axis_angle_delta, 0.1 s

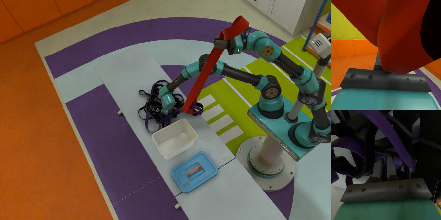R 635 -608 44, 9 -23 -97, -85 -53 5, 10. L 497 -255 938, 84 -53 14, -53 -85 0, 12. Camera 1119 397 1805, -24 -49 -84, -82 57 -10

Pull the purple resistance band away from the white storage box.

right position: 0.6 -2.7 0.0; rotation: -0.68 -0.63 -0.37 2.7; gripper: 0.6
left position: 0.0 1.7 0.3; rotation: -0.18 -0.17 0.97 2.1; gripper: 0.7
